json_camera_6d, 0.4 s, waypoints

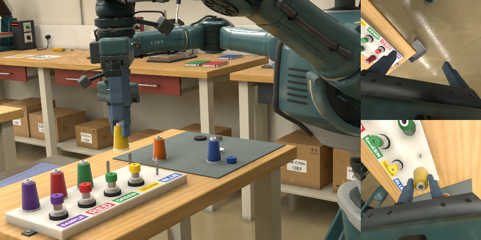R -148 26 1477, 5 97 22, -67 -13 73, 34. L -102 -24 1033, 5 97 22, 0 22 -98, 110. Base. Camera 479, -5 -97 -22
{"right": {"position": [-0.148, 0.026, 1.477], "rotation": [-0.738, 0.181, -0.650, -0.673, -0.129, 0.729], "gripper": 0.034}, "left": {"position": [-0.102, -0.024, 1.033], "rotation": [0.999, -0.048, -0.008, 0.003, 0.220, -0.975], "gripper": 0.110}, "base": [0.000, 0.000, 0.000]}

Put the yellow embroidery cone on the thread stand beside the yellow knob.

{"right": {"position": [-0.181, 0.044, 1.459], "rotation": [-0.614, 0.203, -0.763, -0.788, -0.100, 0.607], "gripper": 0.026}, "left": {"position": [-0.101, -0.024, 1.033], "rotation": [0.999, -0.049, -0.009, 0.002, 0.221, -0.975], "gripper": 0.110}, "base": [0.000, 0.000, 0.000]}
